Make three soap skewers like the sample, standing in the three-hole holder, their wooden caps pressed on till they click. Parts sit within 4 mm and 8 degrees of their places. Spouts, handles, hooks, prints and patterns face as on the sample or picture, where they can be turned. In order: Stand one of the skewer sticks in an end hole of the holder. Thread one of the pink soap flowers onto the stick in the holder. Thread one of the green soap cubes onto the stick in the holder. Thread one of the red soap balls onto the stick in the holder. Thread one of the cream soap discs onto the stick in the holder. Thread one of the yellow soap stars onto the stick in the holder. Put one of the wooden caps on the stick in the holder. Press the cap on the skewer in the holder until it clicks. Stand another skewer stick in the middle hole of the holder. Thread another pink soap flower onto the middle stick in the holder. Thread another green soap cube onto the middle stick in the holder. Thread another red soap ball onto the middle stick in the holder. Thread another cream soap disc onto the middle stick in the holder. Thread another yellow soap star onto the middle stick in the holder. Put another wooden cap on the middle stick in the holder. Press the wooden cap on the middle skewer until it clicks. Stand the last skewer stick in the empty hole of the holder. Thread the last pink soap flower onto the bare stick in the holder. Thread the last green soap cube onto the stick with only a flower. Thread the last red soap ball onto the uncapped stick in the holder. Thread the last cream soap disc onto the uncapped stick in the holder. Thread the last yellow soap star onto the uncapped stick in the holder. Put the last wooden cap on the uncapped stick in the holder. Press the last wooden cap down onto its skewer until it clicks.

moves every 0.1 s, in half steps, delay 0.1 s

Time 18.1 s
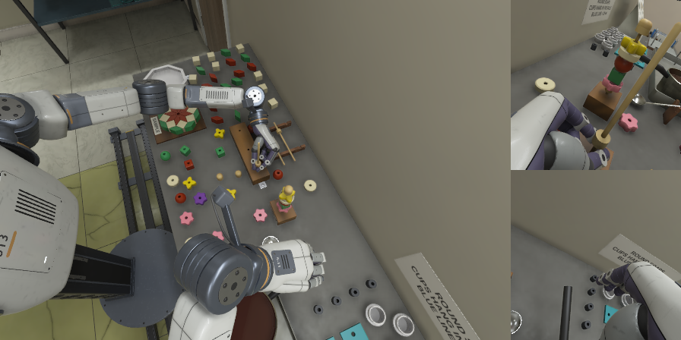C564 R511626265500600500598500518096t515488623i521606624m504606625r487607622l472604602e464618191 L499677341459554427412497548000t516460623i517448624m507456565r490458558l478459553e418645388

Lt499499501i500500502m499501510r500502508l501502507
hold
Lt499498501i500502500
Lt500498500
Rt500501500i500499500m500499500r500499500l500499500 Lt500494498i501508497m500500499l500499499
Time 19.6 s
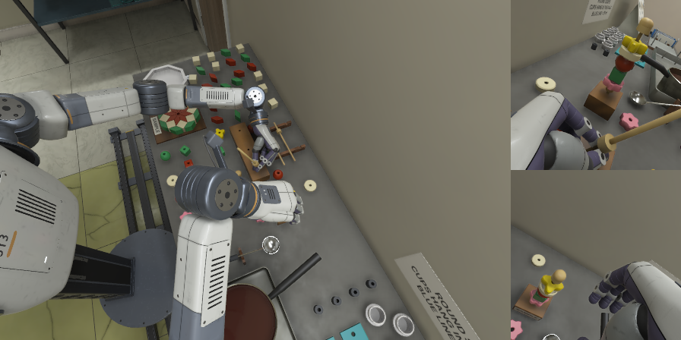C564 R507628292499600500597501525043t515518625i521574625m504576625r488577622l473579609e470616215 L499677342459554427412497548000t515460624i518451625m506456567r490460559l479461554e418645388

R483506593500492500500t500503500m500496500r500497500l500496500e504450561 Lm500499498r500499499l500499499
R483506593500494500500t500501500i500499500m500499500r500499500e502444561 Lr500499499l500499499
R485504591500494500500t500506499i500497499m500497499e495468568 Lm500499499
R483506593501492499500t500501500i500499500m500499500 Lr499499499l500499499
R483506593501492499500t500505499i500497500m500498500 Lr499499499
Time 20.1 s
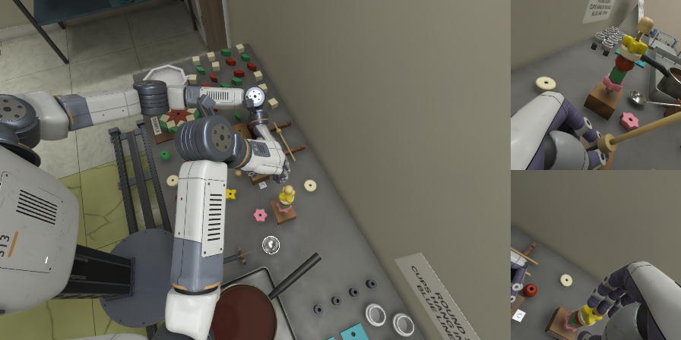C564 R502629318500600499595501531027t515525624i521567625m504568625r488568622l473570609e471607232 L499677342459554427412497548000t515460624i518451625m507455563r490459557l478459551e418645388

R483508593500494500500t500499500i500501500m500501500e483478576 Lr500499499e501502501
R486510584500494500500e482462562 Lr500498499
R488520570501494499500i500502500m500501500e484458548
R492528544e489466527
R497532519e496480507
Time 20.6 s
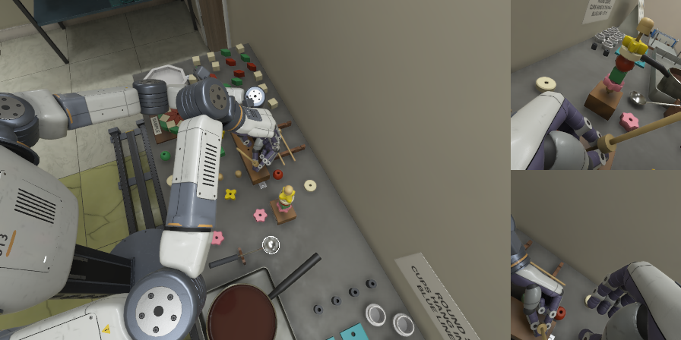C564 R498632340500600499593500537026t515526624i521567625m504567625r488568622l473570609e467601249 L499677342459554427412497548000t515460624i518451625m506455563r490457556l478458551e418645388

R500530503501500501500e501490496
R501528499e503496494
R500522500e500496497
Re500498497
hold
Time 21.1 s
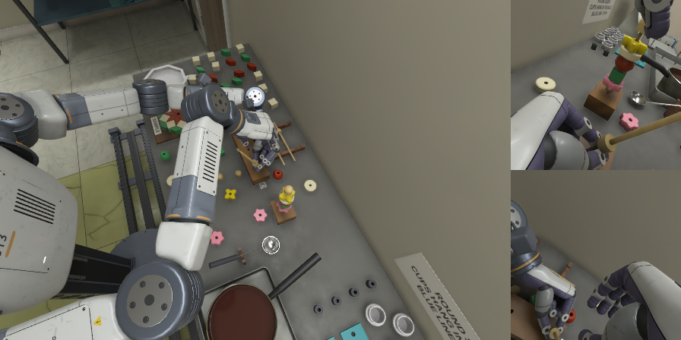C564 R498639342500600500593500537026t515526624i521567625m504567625r488568622l473570609e466598250 L499677341459554427412497548000t515460624i518451625m506455563r490457556l478458551e418645388

hold
hold
R488480495t500498500i500502500m500502500r500502500l500502500
R474464490501500496500
R447468481505500486500
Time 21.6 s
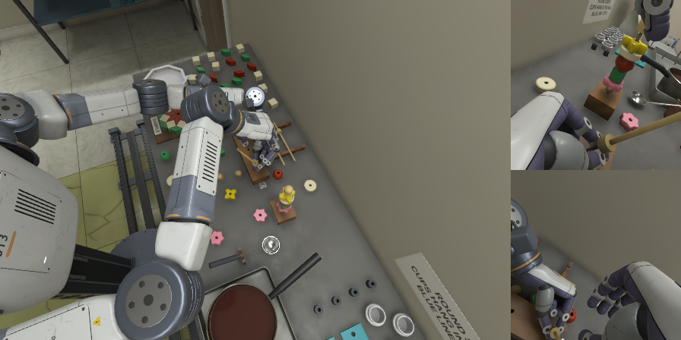C564 R497638342500600500593500537027t515526624i521568625m504568625r488568622l473570609e466597249 L499677342459554427412497548000t515460624i518451625m506455563r490457556l478458551e418645388

R427490477509500478500
R441516482508500483500
R471536490504500490500
R496542499
R503538503
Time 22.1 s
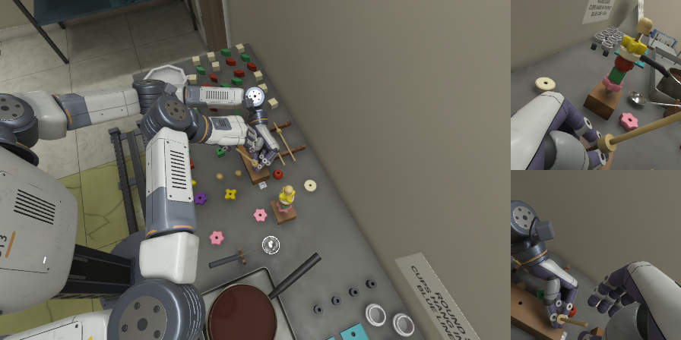C564 R485637338513599505592486537030t515524624i521569625m504569625r488570622l473572609e468595243 L499677341459554427412497548000t515460624i518451625m506455563r490457556l478458551e418645388

R504522501
hold
R500500500
hold
hold
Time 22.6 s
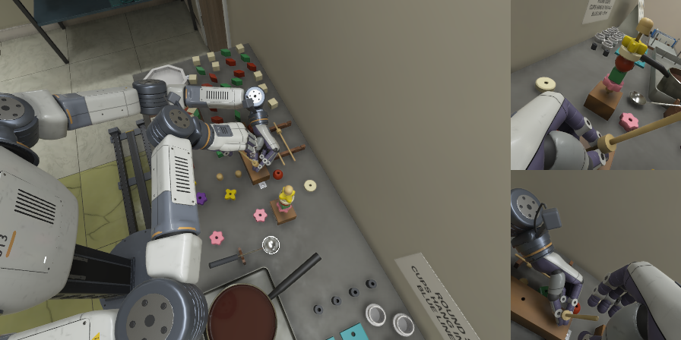C564 R486643338513599505592486537030t515524624i521569625m504569625r488570622l473572609e468597243 L499677342459554427412497548000t515460624i518451625m506455563r490457556l478458551e418645388

Rt500505500i500496500m500495500r500494500l500495500
hold
Ri500496500m500495500r500494500l500495500
Rt500504500i500496500m500495500r500494500l500495500
Ri500496500m500495500r500494500l500495500
Rt500503500i500496500m500495500r500494500l500495500
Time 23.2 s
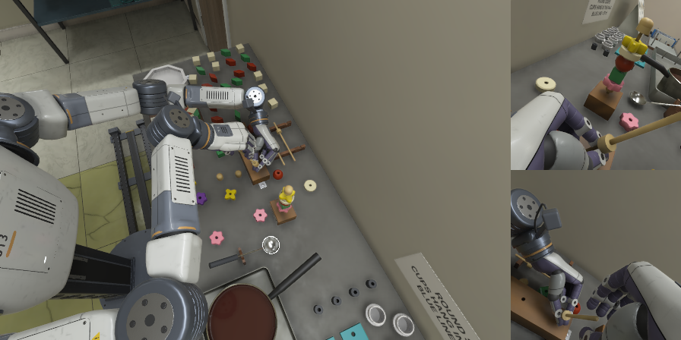C564 R486643339513599505592486537019t515529624i521564625m504563625r488563622l472565609e468597243 L499677342459554427412497548000t515460624i518451625m506455563r490457556l478458551e418645388

Rt500503500i500495500m500495500r500494500l500495500
Rt500504500i500495500m500495500r500494500l500495500
Rt500504500i500495500m500495500r500494500l500495500
Rt500504500i500495500m500495500l500494500
Rt500504500i500495500m500495500
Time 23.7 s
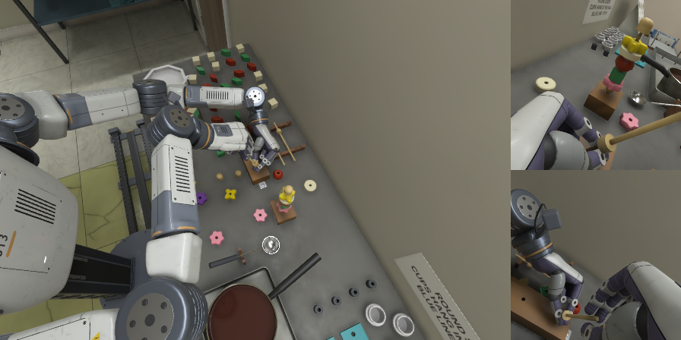C564 R486643339513599505592486537006t515535624i521557625m504555625r487553622l472557609e468597243 L499677342459554427412497548000t515460624i518451625m506455563r490457556l478458551e418645388

Rt500504500i500495500
Rt500504500
Rt500503499i500498499m500499499r500496500l500496500
Rt501508497i499496498m500498498
Rt501513495i499494497m500496498
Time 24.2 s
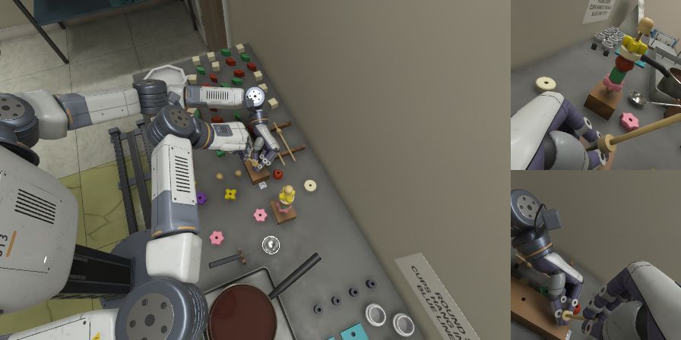C564 R486642339513599505592486537000t515538625i521552626m504551626r487551622l472553609e468597243 L499677342459554427412497548000t515460624i518451625m506455563r490457556l478458551e418645388

Ri499493497
Rt501509497i500494498
hold
Rt501507497
Rt501508497m501497499
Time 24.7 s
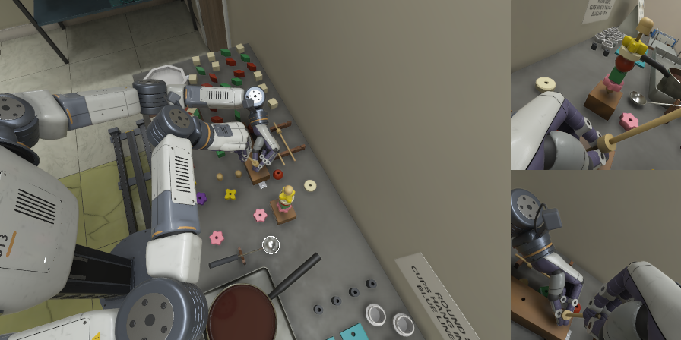C564 R486643339513599505592486537000t515543623i521550625m504549625r487547622l472549609e468597243 L499677342459554427412497548000t515460624i518451625m506455563r490457556l478458551e418645388

Rt501506498i499495498m501498499
R510496504499500501500t501504499i499496499
R526490510497500506500
R539486516496500510500 Li501514494
R548486519495500514500t501505498i500496498
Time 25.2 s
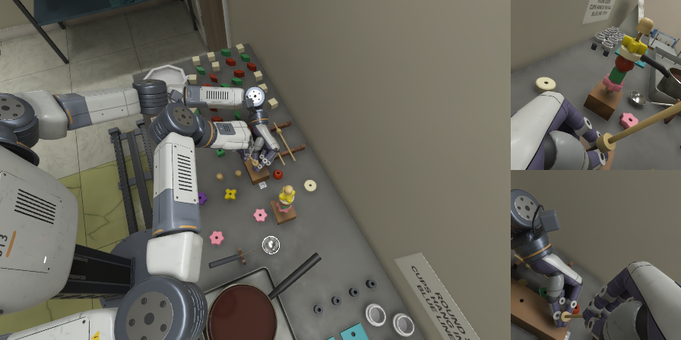C564 R487642339512599505592487537000t515544623i521550625m505549625r487547622l472549609e468597244 L499677342459554427412497548000t514459624i518451625m506455563r490457556l478458551e418645388

R548488519495500514500 Lt502486495
R546490517495500512500 Lt502488496i500512495
R533494514496500507500 Lt501489497i499510496
R517496508 Lt501488496i499512495
Lt501486495i499514494
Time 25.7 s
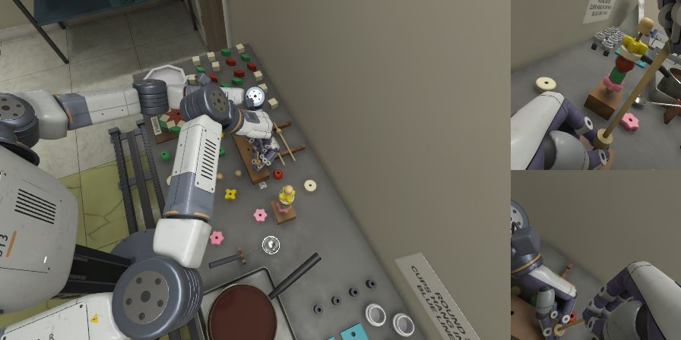C564 R498639343501600500593499537000t515544622i521550625m505548624r487547622l472549609e466596251 L499677342459554427412497548000t516460624i521451625m506455563r490457556l478458551e418645388

Lt501487495i500512495
Lt501489496i500511496
Lt501491497i500509496
Rt501506498i499496498m500498499 Lt501497499i502504499
Rt501505499i499496499 Lt501501500i502499500
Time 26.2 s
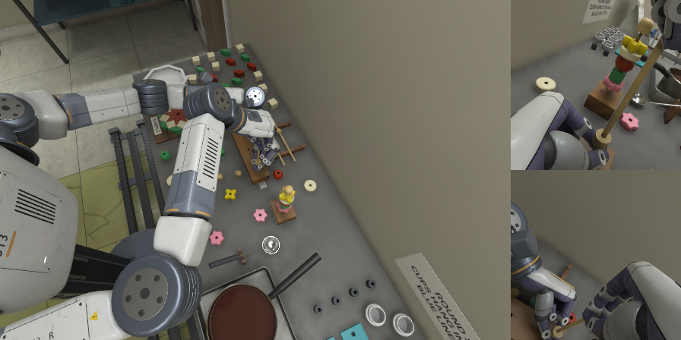C564 R499639344500600500593500537000t515544622i521549625m505549624r487547622l472549609e465596251 L499677342459554427412497548000t515460624i518451625m506455563r490457556l478458551e418645388

Lt501503500i501497501
Lt501505500i501495501
Lt500514500i500478501m500501505r500502504l500502504
Lt500520500i498474500m500502507l500501503
Rm500497499 Lt500514500i497480499m500502508r500502507l501502506
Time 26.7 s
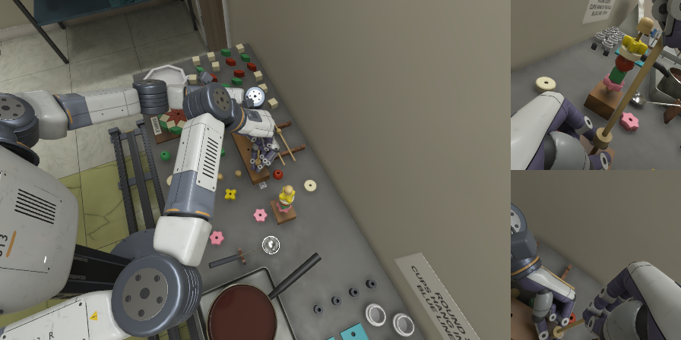C564 R499639344500600500593500537000t514544623i521550625m504549624r487547622l472549609e465596251 L499677342459554427412497548002t516467625i520444627m506456564r490457557l478459552e418645388

Li496491499m500500506r500500504l501500503
Lm500499504r500500504l500500503
Ri500495498 Lt499501500i498500499l500500502
Rt502506498 Lr500500502
Lm500500501
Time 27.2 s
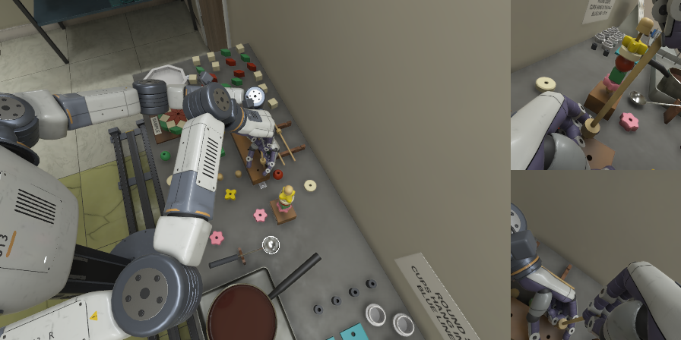C564 R499639344500600500593500537000t514544623i521550625m504548625r487547622l472549609e465596251 L499677342459554427412497548026t515481625i515424626m506456573r490459564l478460558e418645388

Lr500501501l501500501
Lr500501501
hold
L501500501l500501501
L505494510
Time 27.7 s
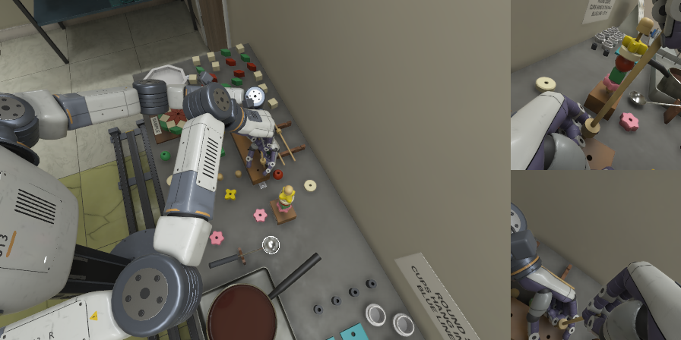C564 R499639344500600500593500537000t515544623i522550625m504548625r487547622l472549609e465596251 L499677342459554427412497548026t515482625i515424625m506456574r490460566l479460559e418645388

L509488519
L514486526
L517484529
L514486526
L512486522
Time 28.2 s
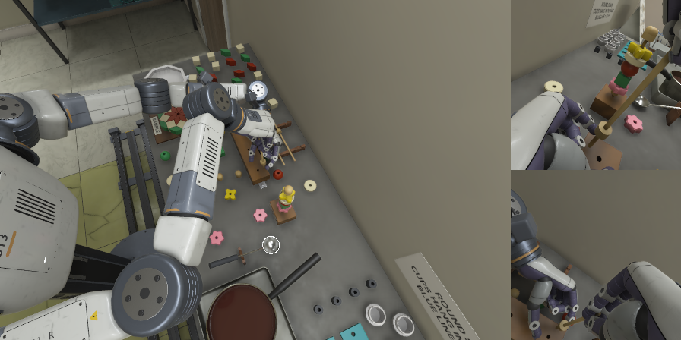C564 R499639344500600500593500537000t515544623i522551626m504548625r487547622l472549609e465596251 L501675346459554426412497548026t515482625i515424625m506456574r490460566l479461560e421642387

hold
hold
L500500500
hold
hold
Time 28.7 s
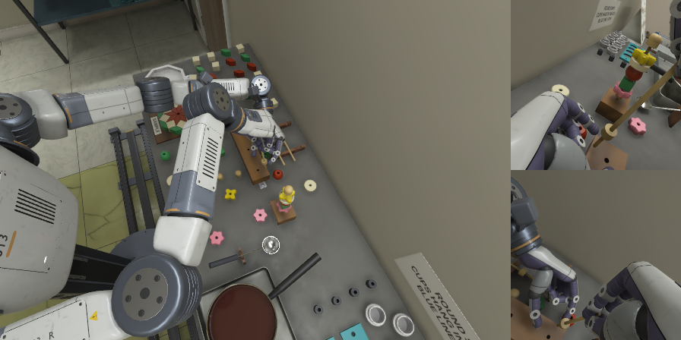C564 R499639344500600500593500537000t514544623i522551626m504548625r487547622l472549609e465596251 L504673349459554427412497548026t515482625i515424625m506456574r490460566l479461560e423640386

R500500497502500504500
R500500497500500508500
R500500497499500510500
R499500499499500510500
R497500497500500508500
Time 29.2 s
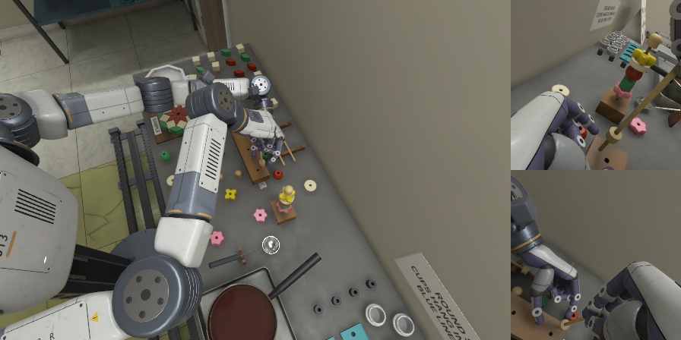C564 R499639343496600500593504537000t514544623i522551626m504548625r487547622l472549609e465596251 L504673349459554427412497548026t515482625i515424625m506456574r490460566l479461560e423640386

R497500497500500508500
R498502496500500508500e500492497
R500502497500500508500
hold
hold
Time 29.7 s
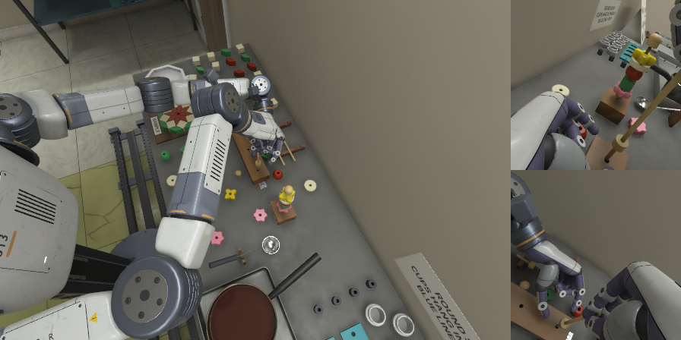C564 R498639343489599500592510537000t514544623i522551626m504548625r487547622l472549609e465596251 L504673349459554427412497548026t515482625i515424625m506456574r490460566l479461560e423640386

hold
hold
R497500500
R497502500
R500504500
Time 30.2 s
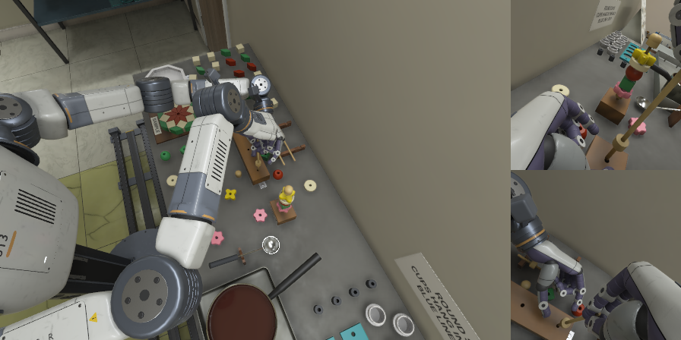C564 R498639343488599500592511537000t514544623i522551626m504548625r487547622l472549609e465596251 L504673349459554427412497548026t515482625i515424625m506456574r490460566l479461560e423640386

R500506500
R500506500
R500504500
R500506500
hold
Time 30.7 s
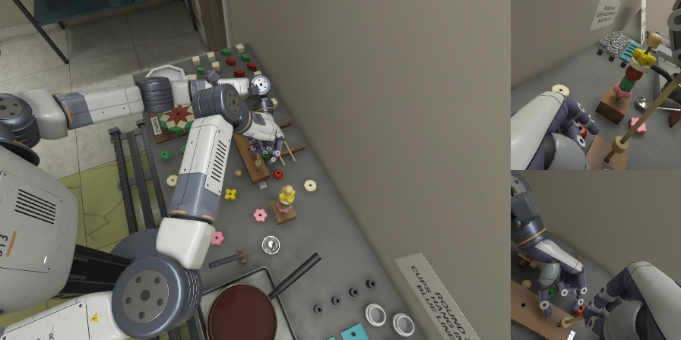C564 R498640343488599500592511537000t514544623i522551626m504548625r487547622l472549609e466596251 L503673349459554427412497548026t515482625i515424625m506456574r490460566l479461560e423640386

hold
hold
Rt500503499i499495499m500500499r500504500l500504500
Rt500502500i499496499m500501500
Rt500502499 Lt500494500i500504500
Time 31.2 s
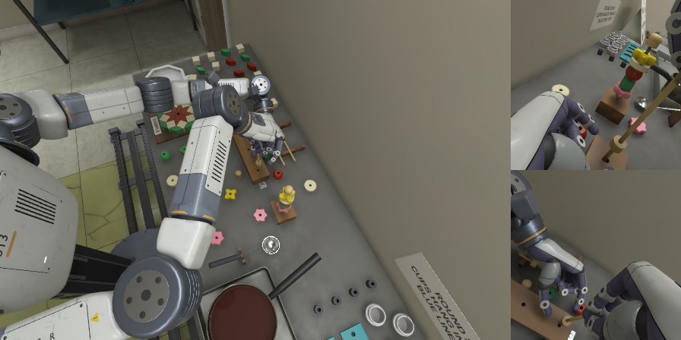C564 R498641343488599500592511537000t515545623i522551626m504548625r488548622l472550609e466597251 L503673349459554427412497548026t515482625i515424625m506456574r490460566l479461560e423640386

L497498494501500499500
Rt501502499 L494494489504500496500t500495500i500504500
R500500500t501506498i499495498m500499499 L491492483505500494500t500497500i500504500
Rt501507497i499494497m500498499 L491492483505498494500i500502500
Rt502509497i499493497 L491494483505498494500t501493498i501506499m500500498r500500499l500499498
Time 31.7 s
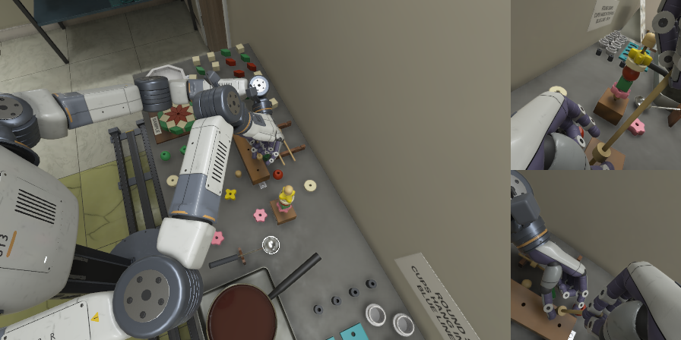C564 R498641343488599500592511537000t514543623i521551626m504549625r487551622l472553609e466597251 L503672347460556428412499548018t515476625i515429625m507456574r490460566l479461560e421641388

Rt502510497i499492497 L491494486505500494500t500497499i500502500m499500500r500500501l501500500
Rt502511497i499491497m501497499 L494496492t501493499i501506499m500500499r500500499l501500499
Rt501502499i499495498m500499499 Lt501490498i501510498m500500497r500500497l501500497
Ri500495498m500496499r500496500l501496500 Lt499504501i499499501m500500501r500500501l500500501
Rt501504498m500498499r500500499l500499500 Lt499507501i499495501r500500502
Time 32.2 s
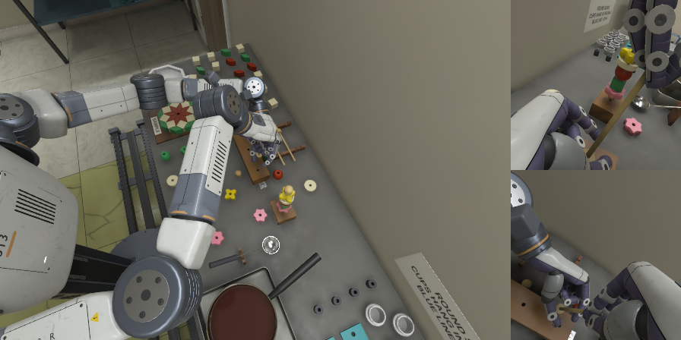C564 R498641343488599500592511537000t515545623i521551626m504550625r487551622l472553609e466597251 L501671344462560430412500547005t516467623i516437624m506457572r490460564l479461558e417642390

Rl501501500 Lr500500502l500500502
Rt502507498i499494498r500502500 Lt500498500i500503500
Rt502509497i498493497m500498499 Lt500495500i500504500
Rt502510497i498492497 Li500504500
Rt502510496i499491496 Lt500496500i500504500
